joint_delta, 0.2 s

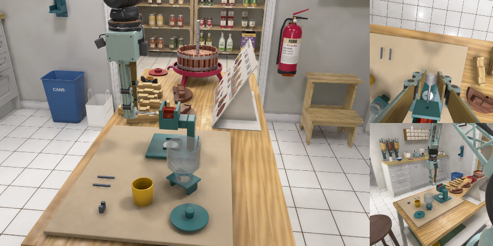R joints 28 57 80 0 43 -27, 843 -431 147, 0 0 -100, -2 -100 0, 31. Torso joints 257. Camera 597 487 569, 8 -89 -45, -100 -9 1

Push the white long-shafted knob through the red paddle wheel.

R502496512501493497494
